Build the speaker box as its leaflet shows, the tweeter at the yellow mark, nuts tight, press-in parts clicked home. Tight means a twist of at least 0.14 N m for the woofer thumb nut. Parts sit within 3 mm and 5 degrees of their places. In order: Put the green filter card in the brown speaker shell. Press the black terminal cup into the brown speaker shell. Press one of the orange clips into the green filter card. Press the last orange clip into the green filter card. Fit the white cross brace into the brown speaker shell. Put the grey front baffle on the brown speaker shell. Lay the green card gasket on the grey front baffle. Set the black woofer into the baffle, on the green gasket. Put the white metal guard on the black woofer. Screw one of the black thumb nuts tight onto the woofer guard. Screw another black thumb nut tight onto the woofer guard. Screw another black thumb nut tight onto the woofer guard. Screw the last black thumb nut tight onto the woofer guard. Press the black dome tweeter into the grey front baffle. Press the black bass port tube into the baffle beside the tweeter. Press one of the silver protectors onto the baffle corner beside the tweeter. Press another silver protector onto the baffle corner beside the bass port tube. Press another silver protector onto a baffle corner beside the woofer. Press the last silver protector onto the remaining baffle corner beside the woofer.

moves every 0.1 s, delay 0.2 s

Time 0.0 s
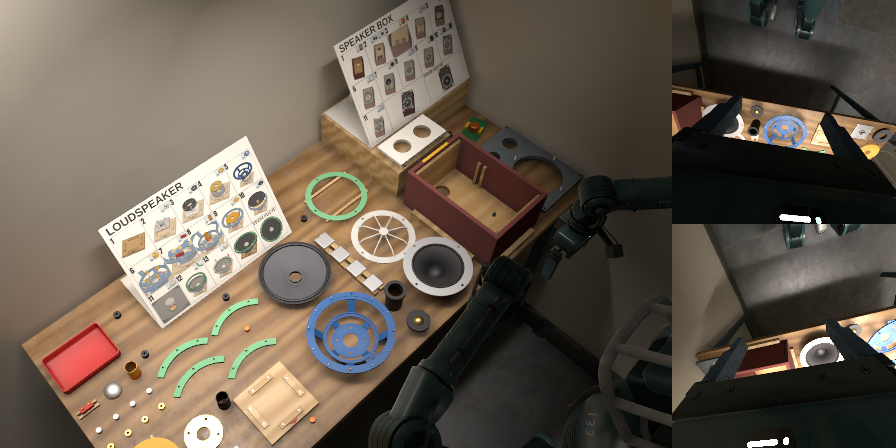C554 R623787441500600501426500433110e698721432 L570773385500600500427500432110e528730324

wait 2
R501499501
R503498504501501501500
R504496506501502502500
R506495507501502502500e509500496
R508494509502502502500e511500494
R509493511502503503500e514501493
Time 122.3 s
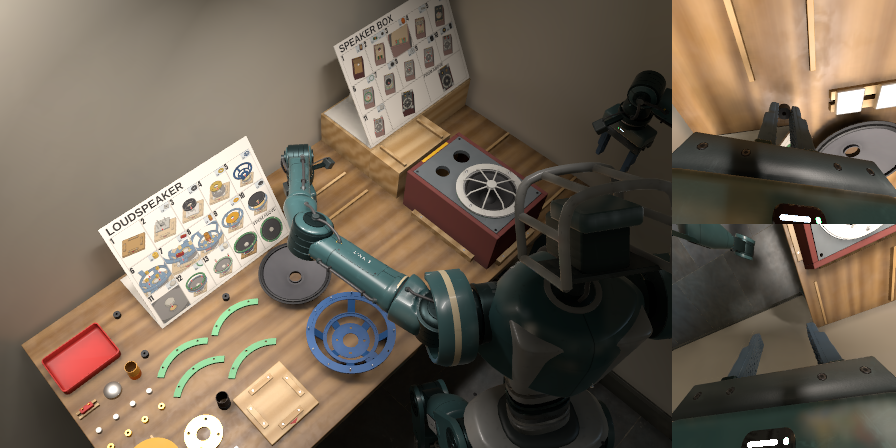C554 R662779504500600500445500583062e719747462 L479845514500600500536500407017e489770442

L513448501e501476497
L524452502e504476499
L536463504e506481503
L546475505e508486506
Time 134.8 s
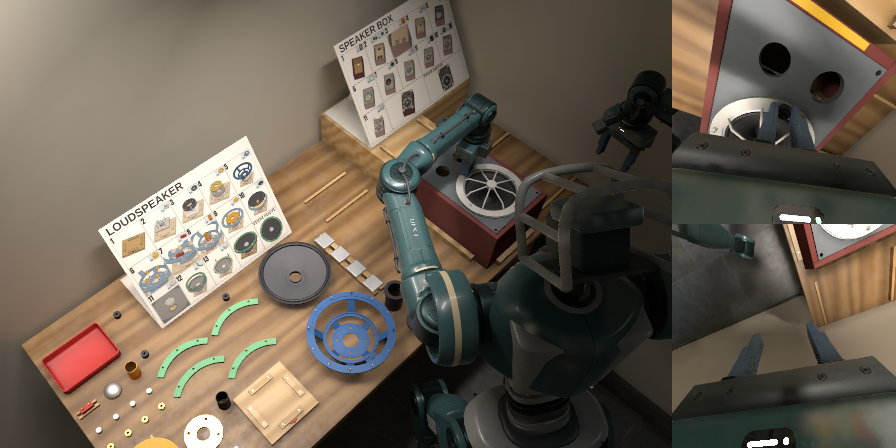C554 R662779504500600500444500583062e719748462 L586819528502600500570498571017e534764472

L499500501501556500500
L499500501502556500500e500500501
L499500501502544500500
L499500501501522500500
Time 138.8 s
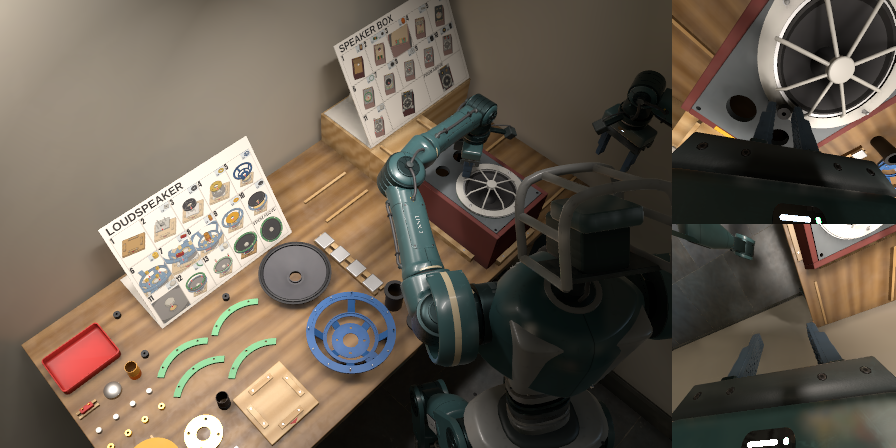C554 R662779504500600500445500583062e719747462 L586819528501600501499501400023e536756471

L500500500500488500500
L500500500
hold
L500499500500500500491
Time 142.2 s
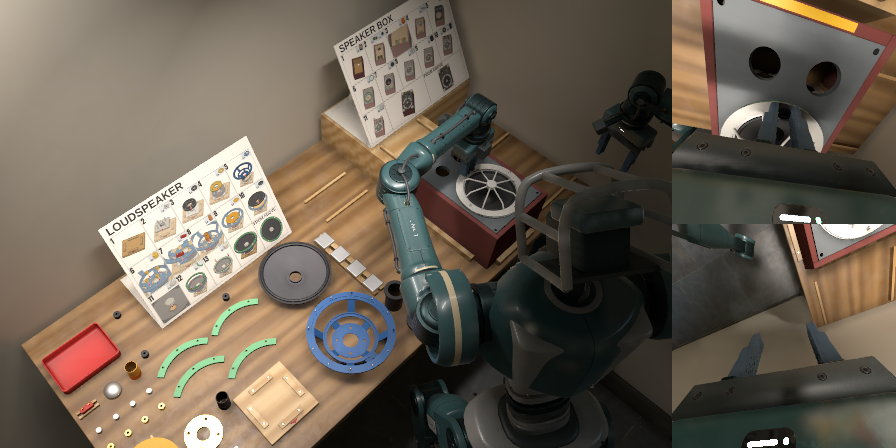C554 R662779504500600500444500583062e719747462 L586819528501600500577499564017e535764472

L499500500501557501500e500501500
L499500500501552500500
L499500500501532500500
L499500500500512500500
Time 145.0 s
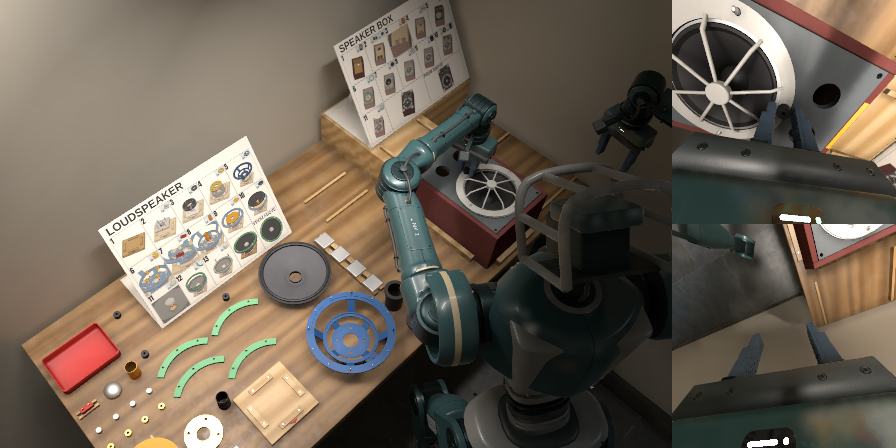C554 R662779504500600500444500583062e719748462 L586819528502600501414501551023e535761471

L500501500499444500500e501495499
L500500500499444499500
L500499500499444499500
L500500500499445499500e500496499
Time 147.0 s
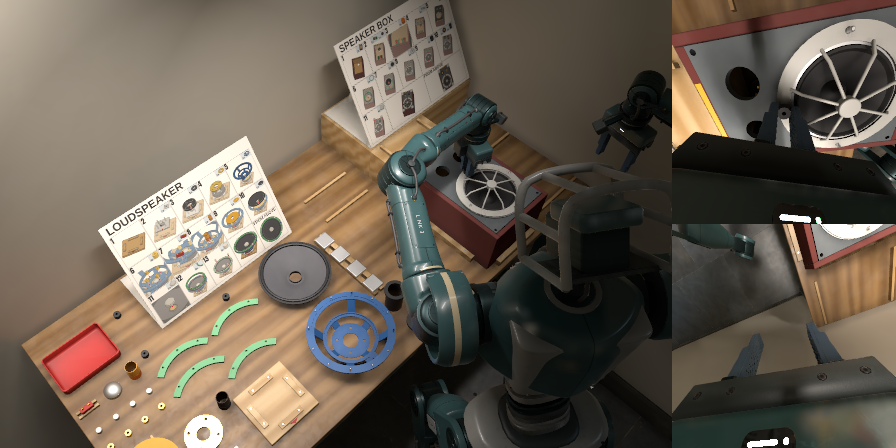C554 R662779504500600500445500583062e719748462 L586819528501600501537500407017e536755471

L500500500501554500500e499504501
L500500500501556501500
L500500500502557501500
L500500500502556500500e497504500
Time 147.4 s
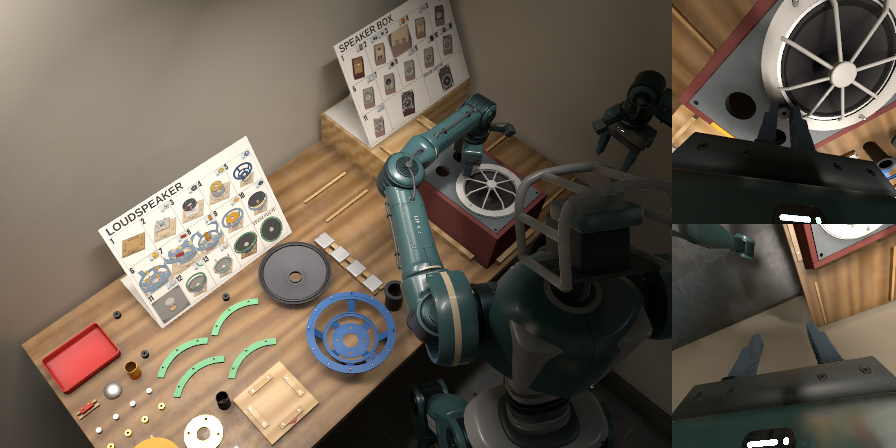C554 R662779504500600500444500583062e719747462 L586819528501600500464501407017e536757471

L500500500501556500500
L500500500501556501500e500502500
L500500500501556501500
L500500500501556500500
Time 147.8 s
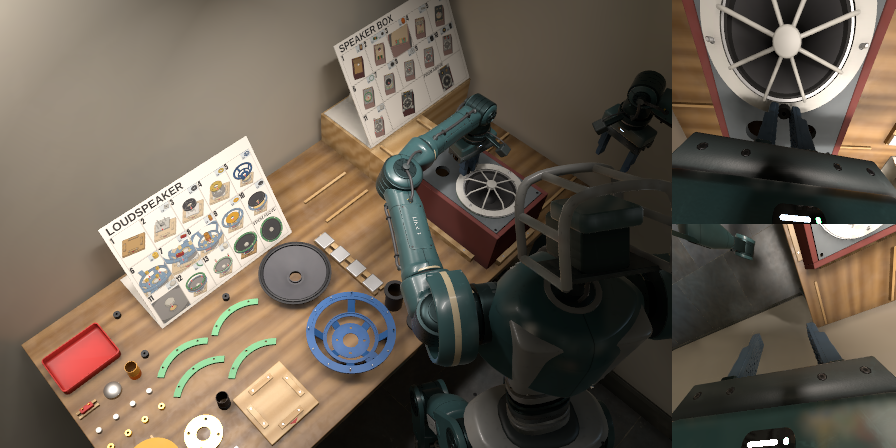C554 R662779504500600500445500583062e719748462 L586819528502600500411502454017e535759471

L500500500501556500500e499502500
L499500500501556500500
L499500500502556501500
L499500500502555501500e499503501
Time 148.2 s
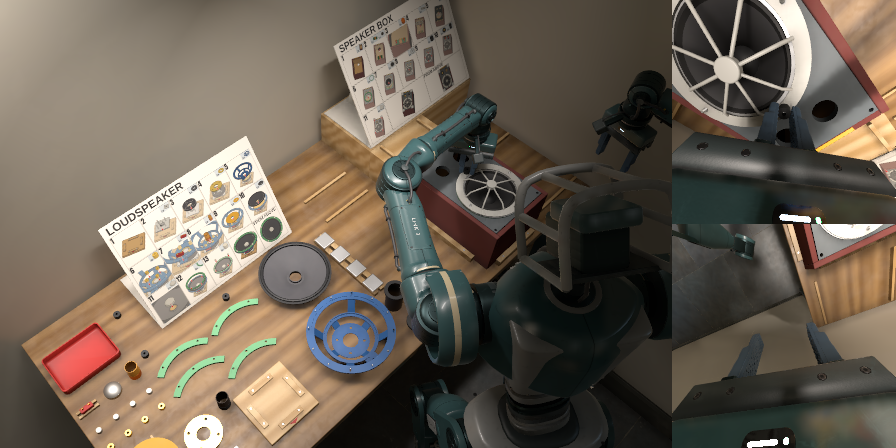C554 R662779504500600500445500583062e719748462 L586819528502600500407501536017e535760471

L499500500501556501500
L499500500501557501500e501501501
L499500500501556501500
L499500500501556501500
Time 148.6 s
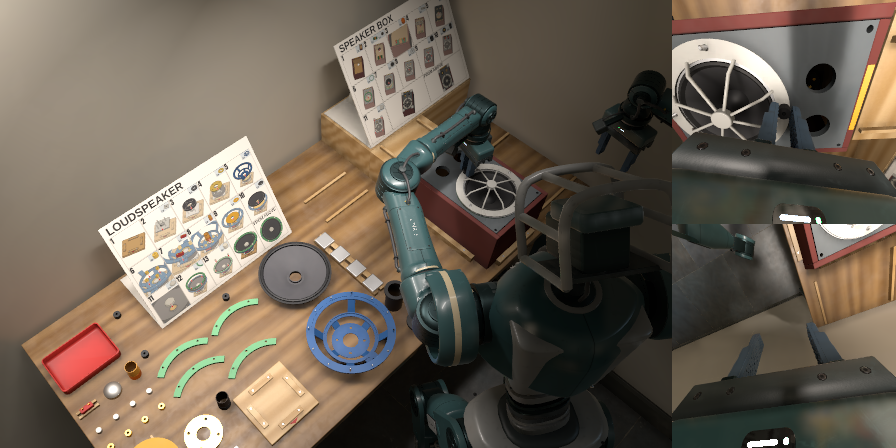C554 R662779504500600500445500583062e719748462 L586819528502600500473500596017e535762472

L499500500501557501500e500501500
L500500500502557500500
L500500500502557500500
L499500500502556501500e500502501
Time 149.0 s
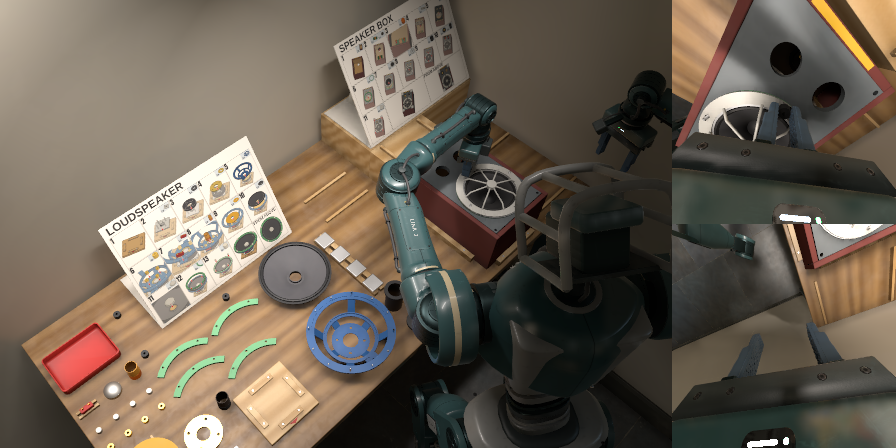C554 R662779504500600500444500583062e719747462 L586819528502600500554499584017e535763472

L499500500502556501500
L499500500501556500500e499501500
L499500500501556500500
L499500500501552500500
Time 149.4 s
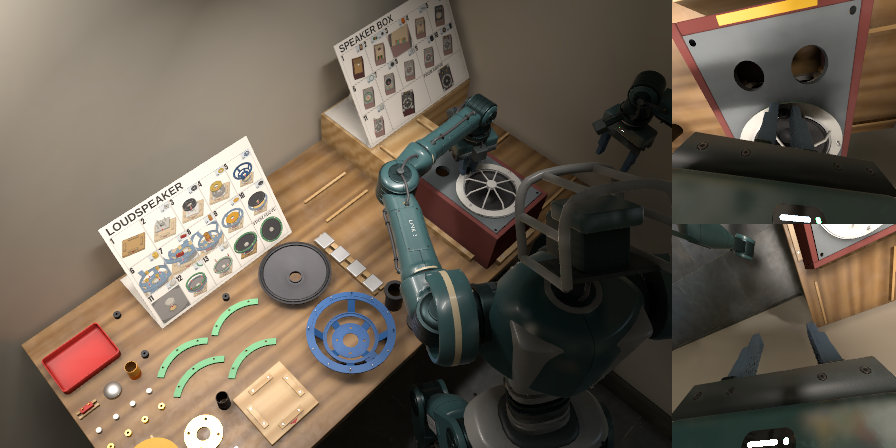C554 R662779504500600500445500583062e719747462 L586819528501600500599498517017e534764472

L499500500501533500500
L499500500500512500500
hold
hold
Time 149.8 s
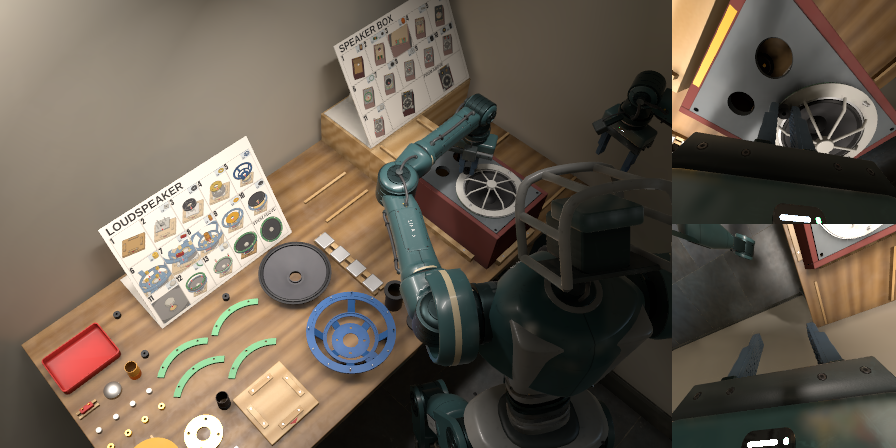C554 R662779504500600500445500583062e719747462 L586819528502600500595499467017e534765472

L499500500500499500510
L499500500500499500506
hold
hold
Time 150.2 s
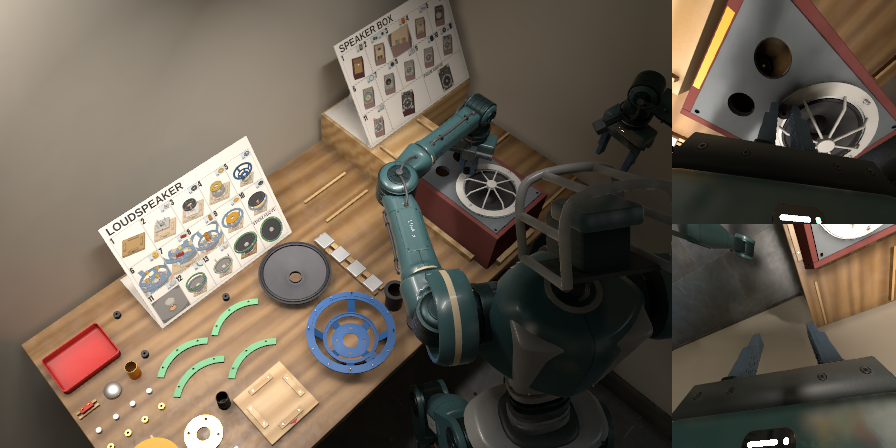C554 R662779504500600500445500583062e719747462 L586819528502600500594499467021e534765472

L501499500500496500500
L501499500500477500500e501496500
L500500500499456500500
L500500500499446500500e500496499
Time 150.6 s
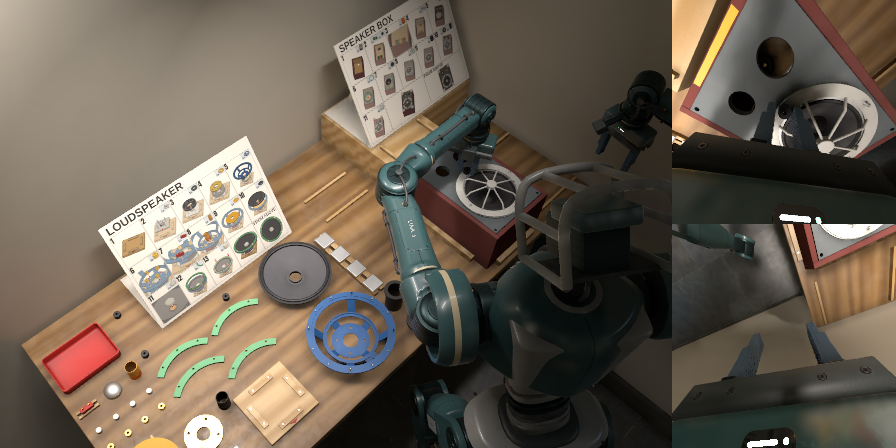C554 R662779504500600500445500583062e719747462 L586819528502600500596499473023e534765472

L500500500499444499500
L501500500499444499500
L500501500499444500500e502496500
L500500500499443500500
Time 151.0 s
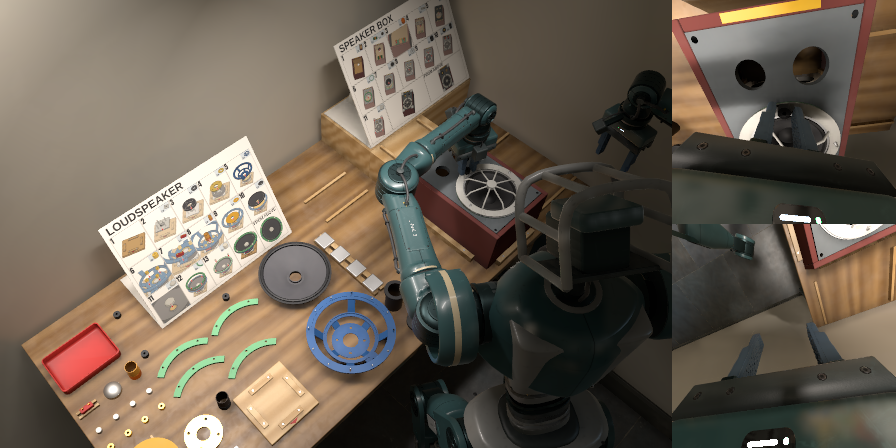C554 R662779504500600500444500583062e719747462 L586819528502600501582498558023e534764472

L500499500499444499500
L500500500499444499500
L500501500498444499500e500496499
L500500500498443499500
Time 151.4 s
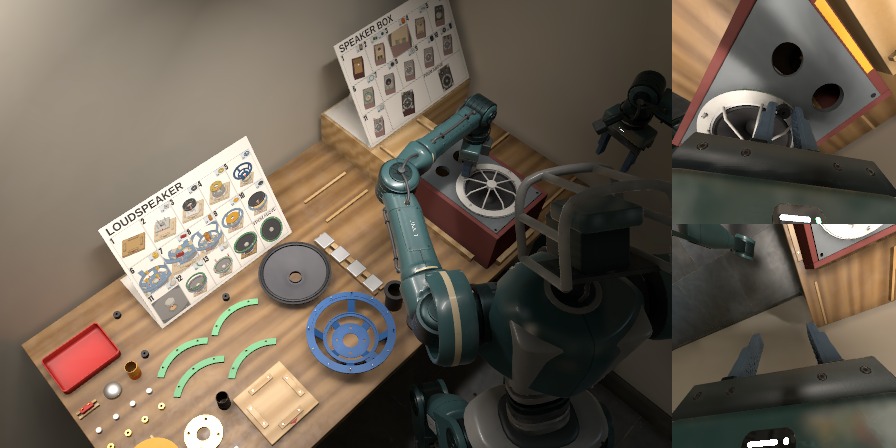C554 R662779504500600500445500583062e719748462 L586819528502600501511499599023e534763472

L500499500499444500500
L500500500499445500500
L500500500499444500500e502495500
L500500500499443499500
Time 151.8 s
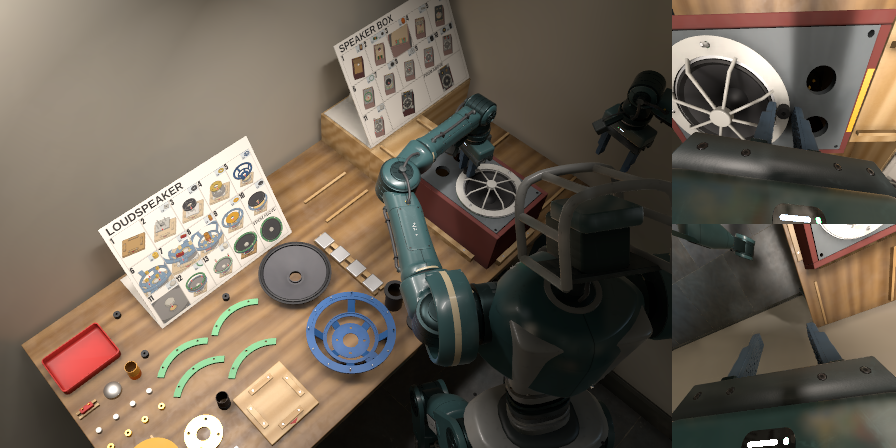C554 R662779504500600500445500583062e719748462 L586819528501600501434500575023e535762472

L500500500499444499500
L500500500499444499500e501496500
L500500500499444499500
L500500500499444499500
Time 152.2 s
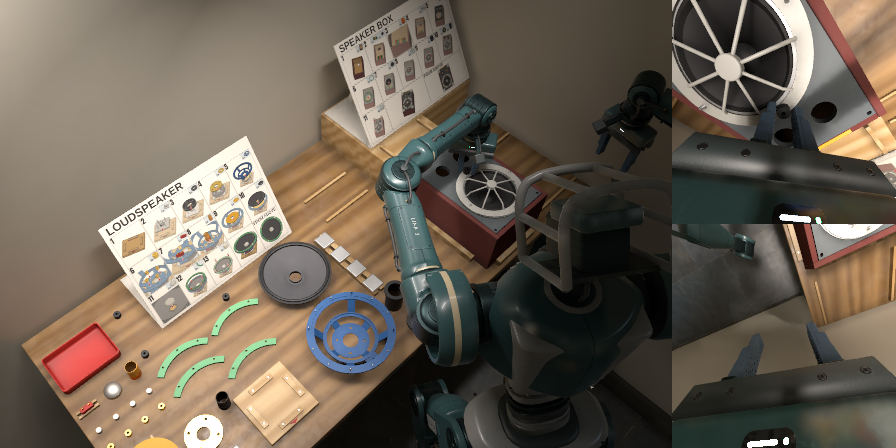C554 R662779504500600500445500583062e719748462 L586819528501600501400501500023e535760471

L500500500498444499500e502496500
L500500500498444500500
L500500500499444500500
L500500500499444499500e500495499
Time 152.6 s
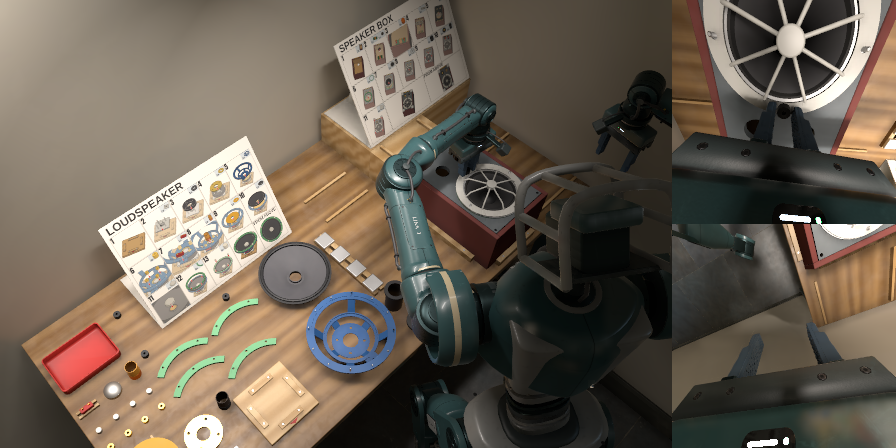C554 R662779504500600500445500583062e719747462 L585819528502600500425501433023e535759471

L500500500499444499500
L500500500499444500500
L500500500499448500500e502494499
L500500500500467500500
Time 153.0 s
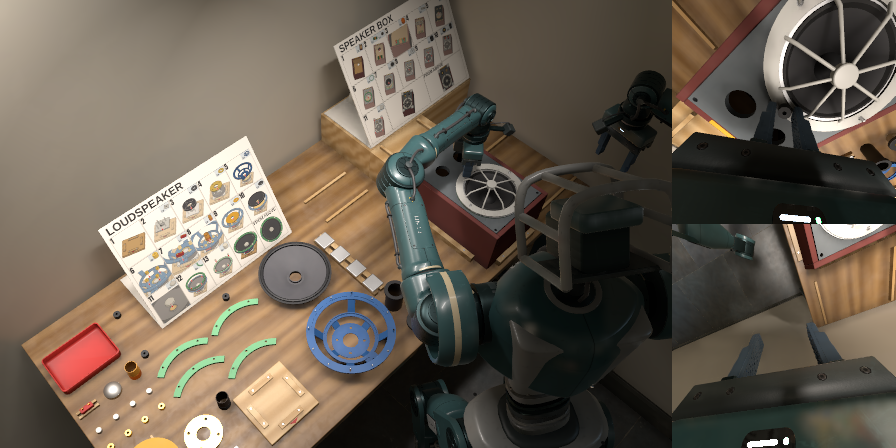C554 R662779504500600500445500583062e719748462 L586819528502600500509500400023e536757471

L500499500500488500500
L500500500
hold
hold
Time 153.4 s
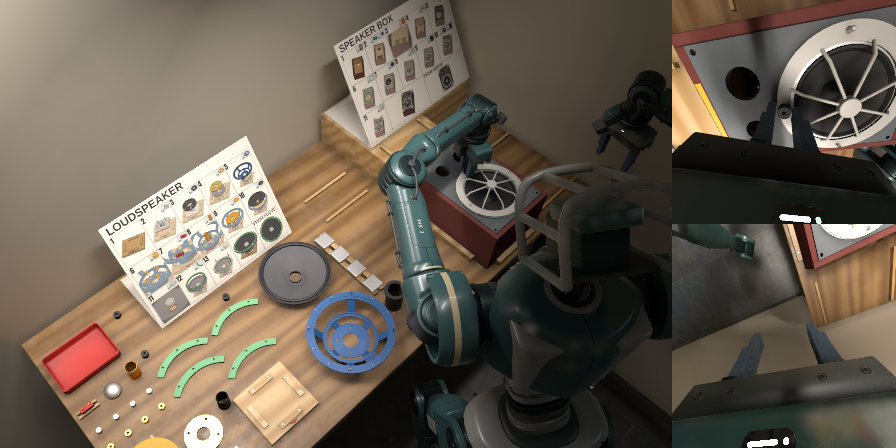C554 R662779504500600500445500583062e719748462 L586819528501600501538500408023e536755471

hold
L500500500500500500477
hold
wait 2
L499500500500512500500
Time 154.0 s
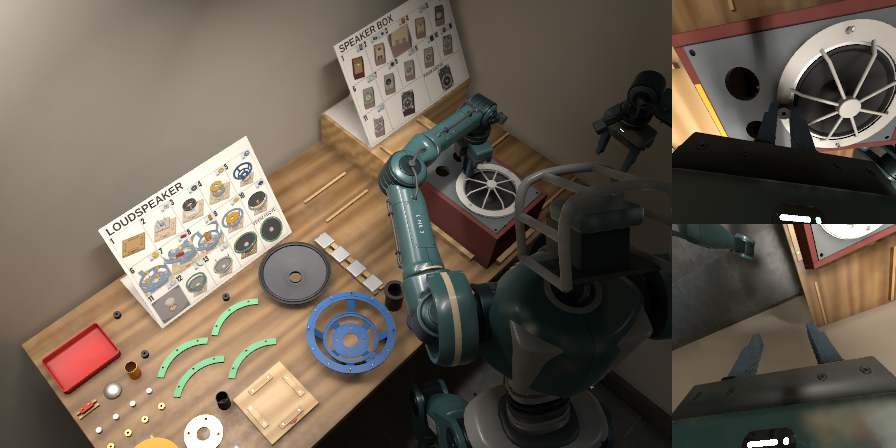C554 R662779504500600500445500583062e719748462 L586819528501600500538500408017e536755471

L499500500501535500500
L499500500501551500500
L500500500501555500500e499503500
L500500500502556501500
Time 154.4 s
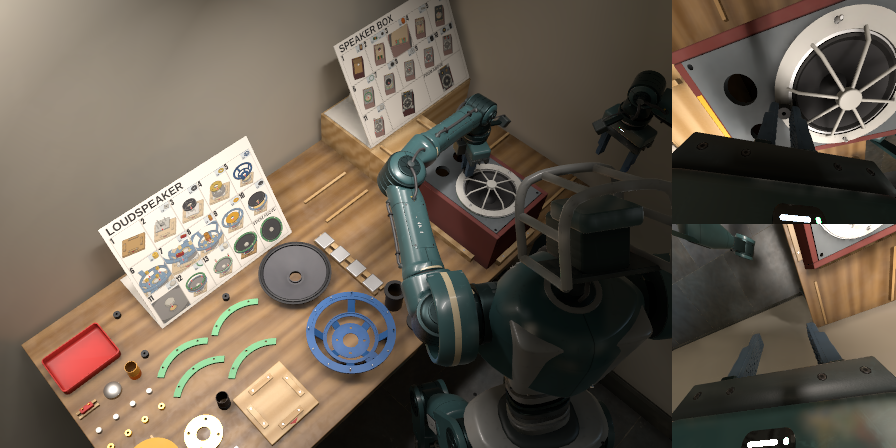C554 R662779504500600500445500583062e719748462 L586819528501600500515500401017e536756471

L500500500502556501500
L499500500502556500500e498502501
L499500500501556500500
L499500500502556500500
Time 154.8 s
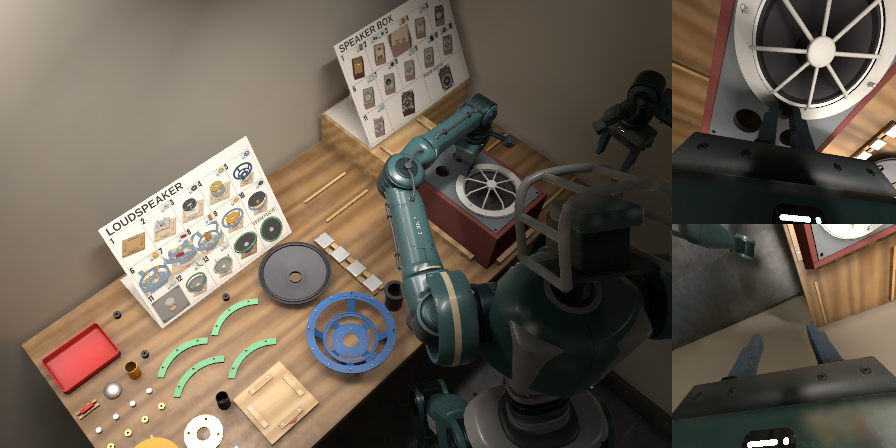C554 R662779504500600500445500583062e719748462 L586819528501600500430501429017e535758471

L500500500502556500500
L500500500501556501500e500502500
L500500500501557501500
L500500500501556501500
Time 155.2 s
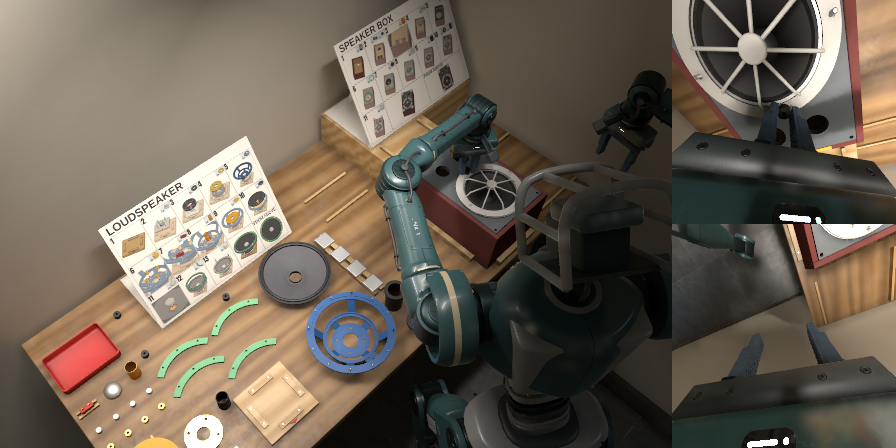C554 R662779504500600500444500583062e719748462 L586819528502600501400502494017e535760471

L500500500501555500500e500501500
L500500500501556500500
L500500500502556501500
L500500500502557501500
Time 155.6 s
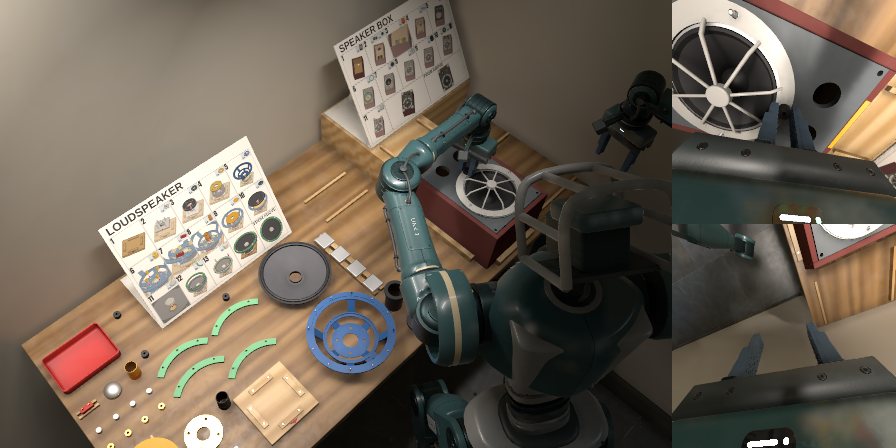C554 R662779504500600500445500583062e719748462 L586819528502600500436501577017e535761472

L500500500502557501500e499501500
L500500500501556500500
L500500500501556500500
L500500500501557500500e500500500
